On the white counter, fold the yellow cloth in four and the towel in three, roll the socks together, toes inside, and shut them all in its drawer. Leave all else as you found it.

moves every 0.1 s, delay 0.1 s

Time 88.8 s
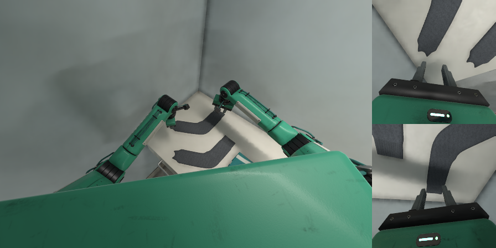C558 R553673383499599514409493542042e609624300 L479674361497599514515515402042e426640279

R498518522496524501500 L507517522496499499500
R498517522496524501500 L506517522496499499500
R498518522496525501500 L506518522496499499500
R499519523497525501500 L507520521496499499500
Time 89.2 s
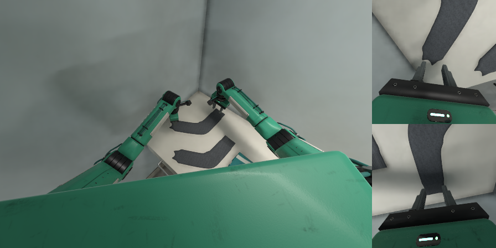C558 R553682392501600507431496572042e597626306 L482682371499600507517507402042e434635287

R499522521497523501500 L507523521497499499500
R499525516497518501500 L505525517498499499500
R498525512498513500500 L503525512498500499500
R498520506500507500500 L501520506499500500500
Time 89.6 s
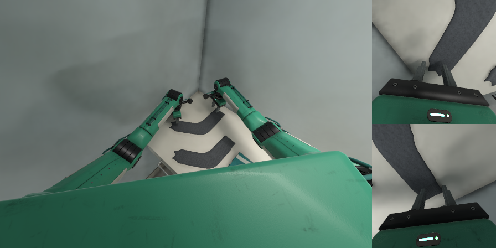C558 R553693402500600500459500591042e583625314 L485693380500600501518501402042e444628295

R499514501501503500500 L500514501
R500507499 L500507498
R500501499
hold
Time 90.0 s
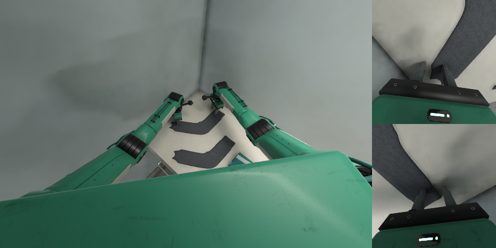C558 R552700404500600500466500594042e578624316 L486700382500600500518500402042e448625298

hold
hold
hold
R499497498 L498498498
hold
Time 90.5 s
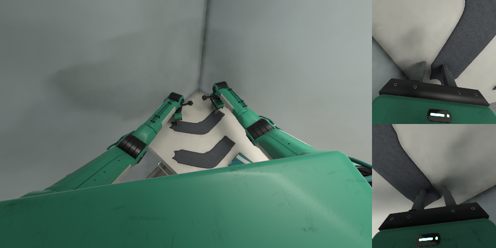C558 R552700404500600500465500594042e578624316 L486700382500600500518500402042e448625298

hold
hold
R499500498 L500499498
R499502497 L501501498
R500503497 L500502498
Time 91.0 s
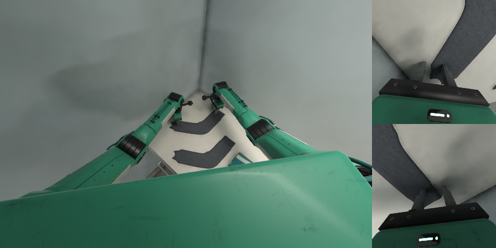C558 R552700404500600500465500594042e578624316 L486700382500600500518500402042e448625298

R500502498 L500502498
R499502499 L499502499
R499502499 L499503499
R500502497500499500490 L499503497500500499490
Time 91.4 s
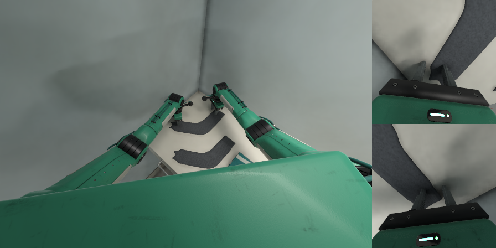C558 R552701403500600500465500594043e578625316 L486701382500600500518500402042e449625298

R501502495 L500502495
R501502493500500500479 L500502493500500500483
R502502492 L500502492
R503502491500500500469 L500502492501500500490
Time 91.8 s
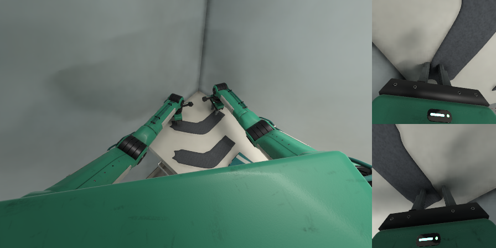C558 R553701403500600500465500594042e579625315 L487701381501600500518499402021e448626298

R503502492 L500502491
R502502493500500500494 L500503492500499500494
R501502493500501500494 L500502493500499500494
R501503494 L500502494
